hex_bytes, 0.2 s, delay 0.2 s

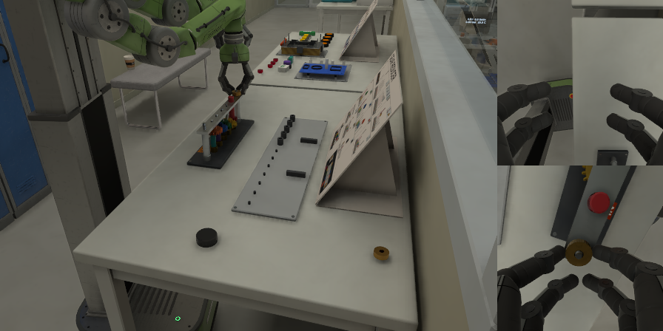R -52 426 1265, 0 100 0, -100 0 -8, 27, tips 19 -22 146, 18 21 146, -18 10 146, -18 -10 147. L -67 374 1574, 0 100 0, 95 0 -30, 59, tips 18 38 138, 18 -37 138, -18 -38 138, -18 38 138. Base. Camera 544, -1 49 87, 100 3 0

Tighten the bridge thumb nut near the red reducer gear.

7FE7CC803801804AEEFFF8008E37998006CF7718006FB748800907743800800800800800800887800800800800800800800800800800800800800800800
